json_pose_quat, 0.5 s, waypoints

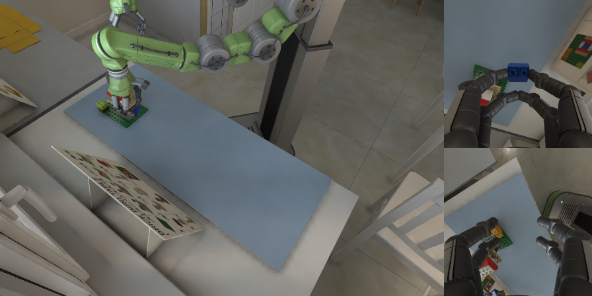R 596 -123 248, 0 0 -100, -98 -21 0, 59, tips 18 -38 146, 18 38 146, -18 38 146, -18 -38 146. L 640 223 181, 0 0 -100, 49 87 0, 25, tips 18 20 145, 18 -20 146, -18 -4 140, -18 6 141. Base. Camera 557 963 919, -20 -55 -81, -96 27 6
{"right": {"position": [0.596, -0.123, 0.248], "rotation": [0.001, -0.777, 0.630, 0.000], "gripper": 0.059, "thumb": [0.018, -0.038, 0.146], "index": [0.018, 0.038, 0.146], "middle": [-0.018, 0.038, 0.146], "ring": [-0.018, -0.038, 0.146]}, "left": {"position": [0.640, 0.223, 0.181], "rotation": [0.003, -0.252, -0.968, -0.002], "gripper": 0.025, "thumb": [0.018, 0.020, 0.145], "index": [0.018, -0.020, 0.146], "middle": [-0.018, -0.004, 0.140], "ring": [-0.018, 0.006, 0.141]}, "base": [0.000, 0.000, 0.000]}

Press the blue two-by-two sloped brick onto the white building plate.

{"right": {"thumb": [0.018, -0.037, 0.147], "index": [0.018, 0.038, 0.147]}, "left": {"position": [0.684, 0.099, 0.218], "rotation": [0.001, -0.414, -0.910, -0.002], "gripper": 0.010, "thumb": [0.018, -0.011, 0.130], "index": [0.018, 0.023, 0.121], "middle": [-0.018, 0.020, 0.124], "ring": [-0.018, -0.019, 0.124]}, "base": [0.000, 0.000, -0.001]}
